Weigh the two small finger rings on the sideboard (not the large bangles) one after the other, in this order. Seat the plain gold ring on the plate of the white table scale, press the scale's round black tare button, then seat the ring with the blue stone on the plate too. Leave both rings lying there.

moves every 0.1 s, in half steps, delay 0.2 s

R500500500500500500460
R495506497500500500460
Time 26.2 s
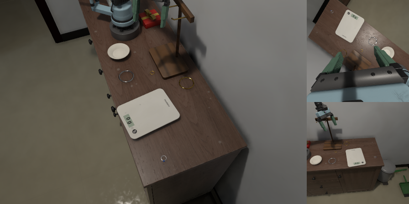C556 R490638426486592463407501538094

R487518493500500500460
R478540489
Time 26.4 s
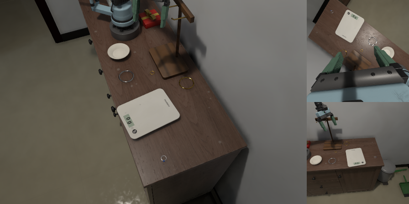C556 R490638426486592463407501538094

R470566488500498500460
R474586489500488500460
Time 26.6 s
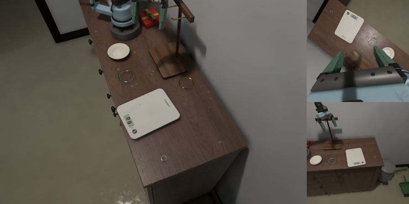C556 R488641425486592463407501538084

R485598495498476502473
R498600502498468502500
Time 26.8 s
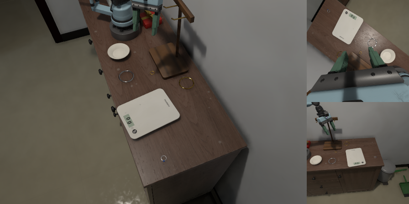C556 R485649424486592463407501537055

R507594506498464502500
R513588507498464500500
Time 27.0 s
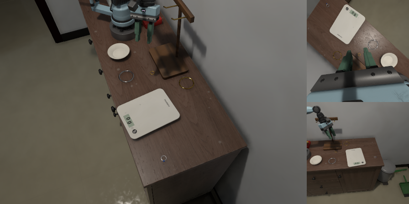C556 R484659423490592461404501527036

R516584509498462500500
R516584509498462500500
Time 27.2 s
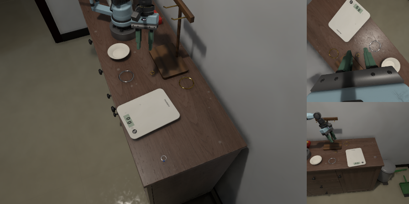C556 R485669424494591460401500514036

R516584511498462500500
R516586513498464500500
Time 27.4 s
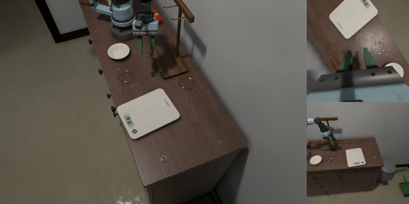C556 R486678425500591458400500501036

R517588518496466499500
R515580517498474500500
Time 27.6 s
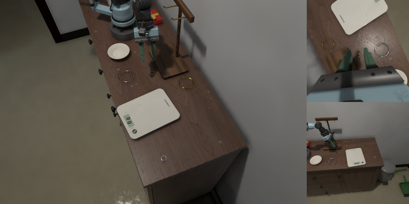C556 R488687426506591458401500487036

R513570515500482500500
R508552510500490500500
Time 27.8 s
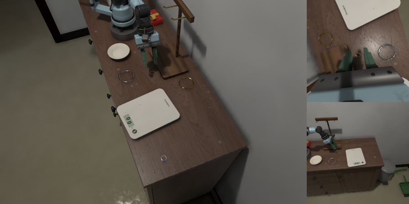C556 R490696428511590458403500476036

R505534507
R501516504
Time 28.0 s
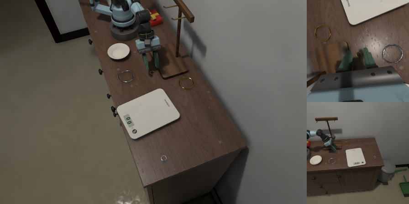C556 R491702429513590458404500470036

R500506502
hold
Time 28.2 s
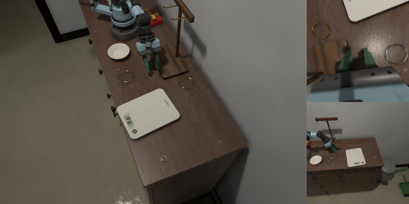C556 R491705429514590458405500470036

hold
R500500500
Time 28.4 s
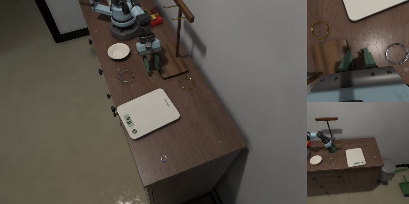C556 R491706430514590458405500470036

R501508496
R501518494
R501520494
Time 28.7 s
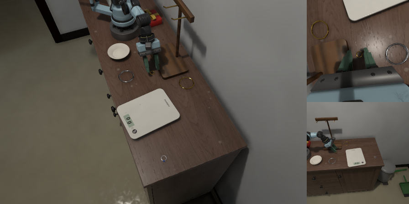C556 R491706430514590458405500470036

R501516496
R500512498
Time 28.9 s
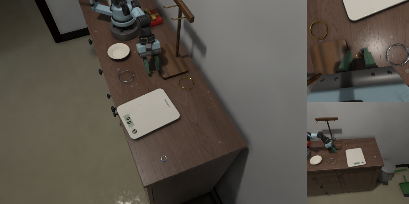C556 R492707429514590458405500470036

R500508498
hold
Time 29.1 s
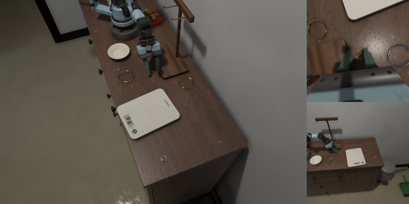C556 R492709429514590458405500470036

R500502500
R500502500
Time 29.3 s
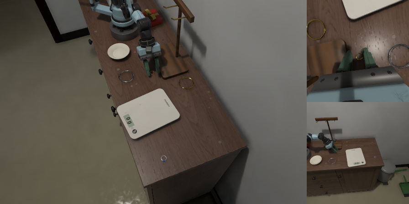C556 R492710428514590458405500470036

R500504500
hold
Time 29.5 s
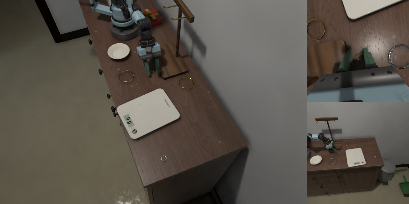C556 R492710428514590458405500470036

hold
R500502500500500500482
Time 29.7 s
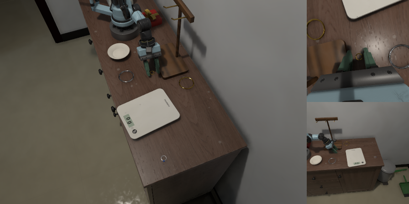C556 R492711428514590458405500470035

hold
hold
hold
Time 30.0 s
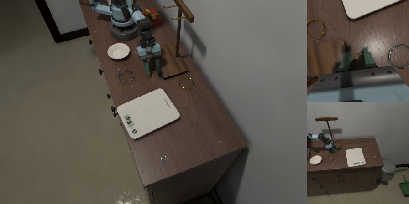C556 R492711428513590458405500470035

hold
hold
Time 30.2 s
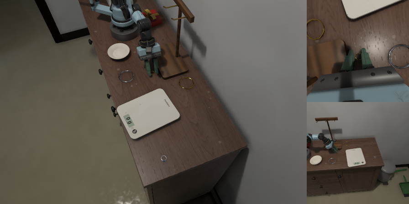C556 R491711428513590458405500470022

R502502500500500500495
hold
hold
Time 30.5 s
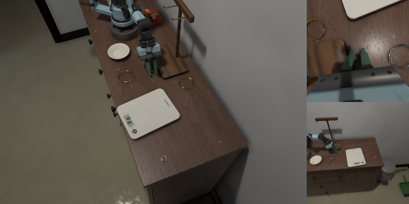C556 R492711428513590458405500470021

hold
R500486500
R501468496
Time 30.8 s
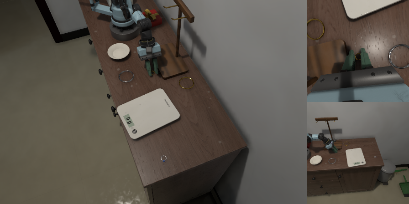C556 R492711428513590458405500470021

R498446479500502500500
R496436458498506500500
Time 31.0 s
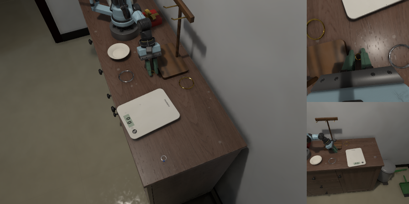C556 R492710428513590458405500470021

R496446428498510500500
R498468402496512499500
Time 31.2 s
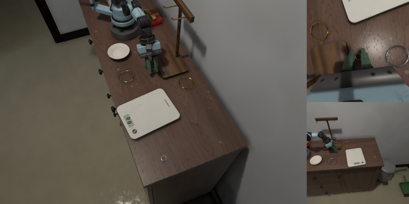C556 R492705427513590458405500470021

R497486387496512499500
R495496387496512499500
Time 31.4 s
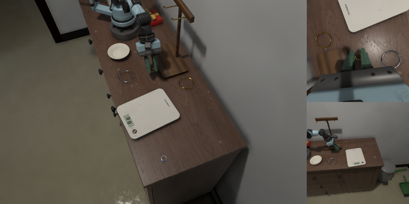C556 R491699420512590457404500473021

R495502385496512499500
R496508391496512499500
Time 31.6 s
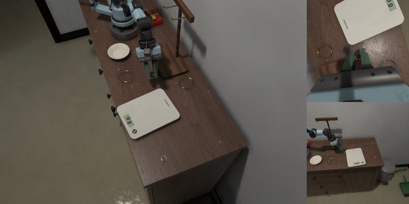C556 R491697409510589456403500478021

R495518407496510499500
R496528428
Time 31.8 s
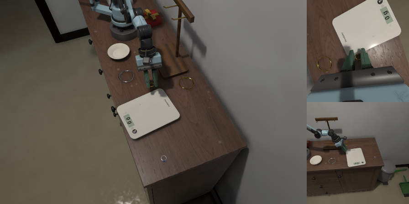C556 R490697397508589455402500482021

R499532457
R500530480
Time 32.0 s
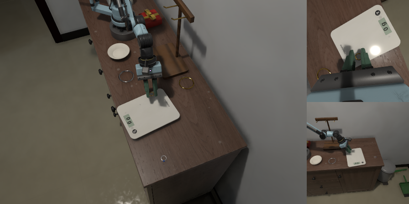C556 R490698387507588454401500486021

R499524496
R500516500
